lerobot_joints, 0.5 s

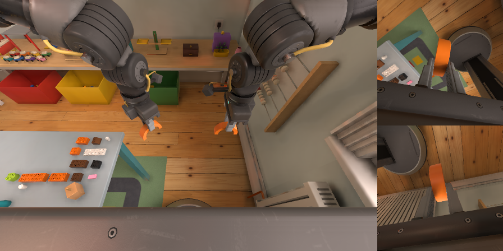R joints 118 20 -105 129 -70 17 -72, 400 -134 233, 0 0 -100, 100 0 0, 23. L joints 119 20 -107 130 -68 17 -27, 400 135 232, 0 0 -100, -71 -71 0, 24. Torso joints 677. Base. Head 0 55. Camera 123 0 622, 57 0 -82, 0 -100 0
{"right_j1.pos": 117.6, "right_j2.pos": 20.5, "right_j3.pos": -105.1, "right_j4.pos": 129.5, "right_j5.pos": -69.6, "right_j6.pos": 16.7, "right_j7.pos": -71.6, "right_grip.pos": 21, "left_j1.pos": 118.7, "left_j2.pos": 20.3, "left_j3.pos": -106.9, "left_j4.pos": 129.5, "left_j5.pos": -68.0, "left_j6.pos": 16.7, "left_j7.pos": -26.7, "left_grip.pos": 21, "t1.pos": 676.9, "forward.pos": 0.0, "left.pos": 0.0, "turn_left.pos": 0.0, "pan.pos": 0.0, "tilt.pos": 55.0}

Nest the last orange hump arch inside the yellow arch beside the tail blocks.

{"right_j1.pos": 117.6, "right_j2.pos": 20.5, "right_j3.pos": -105.1, "right_j4.pos": 129.4, "right_j5.pos": -69.6, "right_j6.pos": 16.7, "right_j7.pos": -71.6, "right_grip.pos": 0, "left_j1.pos": 118.7, "left_j2.pos": 20.3, "left_j3.pos": -106.9, "left_j4.pos": 129.5, "left_j5.pos": -68.0, "left_j6.pos": 16.7, "left_j7.pos": -26.7, "left_grip.pos": 0, "t1.pos": 676.9, "forward.pos": 161.5, "left.pos": 0.0, "turn_left.pos": 0.0, "pan.pos": -0.1, "tilt.pos": 55.0}
